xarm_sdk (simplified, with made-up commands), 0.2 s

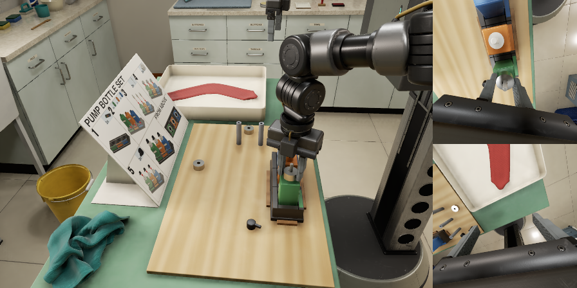R 420 -201 274, 0 0 -100, -31 -95 0, 110. L 440 398 139, 0 0 -100, -87 49 0, 33. Camera 577 1007 668, 4 -81 -59, -100 -3 -4
right.set_servo_cartesian([420.2, -201.1, 273.7, 179.9, 0.0, -18.2])
right.set_gripper_position(850)
left.set_servo_cartesian([439.9, 397.6, 139.3, -180.0, 0.0, -119.3])
left.set_gripper_position(257)

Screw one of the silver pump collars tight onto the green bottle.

right.set_servo_cartesian([420.3, -201.3, 273.7, 179.9, 0.0, -18.2])
left.set_servo_cartesian([440.1, 397.7, 138.7, -180.0, 0.0, -134.3])
left.set_gripper_position(227)
